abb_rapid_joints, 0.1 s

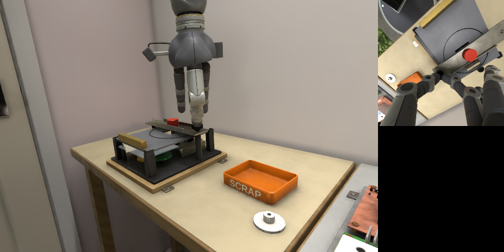R joints 17 16 5 105 -21 69 -68, 550 -110 925, 0 0 -100, 79 62 0, 2, tips 0 -14 176, 30 108 171, 0 12 178, -30 97 175. Torso joints 625. Camera 138 -383 1028, 79 56 -25, 57 -82 -7
MoveAbsJ [16.5,16.2,4.6,105.0,-20.7,69.2,-68.3], vmax, fine, tool0;
g_MoveTo 2.3;
Set_thumb [0.0,-14.0,175.6];
Set_index [30.3,107.7,170.5];
Set_middle [0.0,11.6,178.1];
Set_ring [-30.3,97.3,174.8];
Set_torso [625.0];

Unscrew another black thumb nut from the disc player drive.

MoveAbsJ [19.7,16.1,8.2,105.3,-21.8,69.1,-91.9], vmax, fine, tool0;
g_MoveTo 0.0;
Set_thumb [0.0,-8.9,173.5];
Set_index [30.3,109.4,169.4];
Set_middle [0.0,3.3,174.8];
Set_ring [-30.3,97.4,174.7];
